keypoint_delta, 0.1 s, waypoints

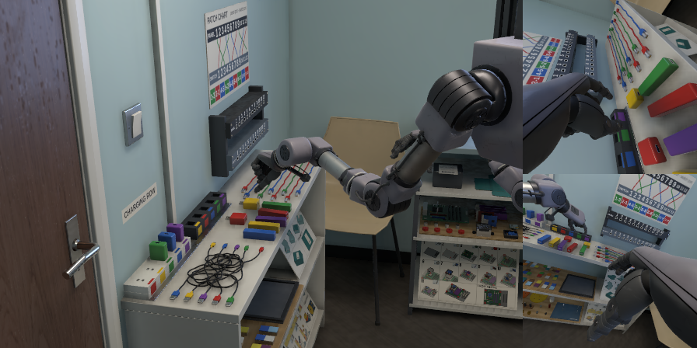R 442 632 1834, -37 92 -15, -83 -26 49, 96, tips 15 -12 123, 26 105 124, 5 106 125, -16 106 122, -40 102 103. L -31 681 1794, -64 76 11, -5 11 -99, 15, tips 20 -35 125, 25 -96 126, 5 -34 76, -11 -33 67, -26 -32 61. Base. Camera 785, -1 34 94, 100 3 0

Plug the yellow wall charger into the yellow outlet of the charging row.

R500500500500500500500500500t500500500i500500500r500500500 L524557538479480524489484514t500500500i500500501m500500500r500500500l500500501 B500500500
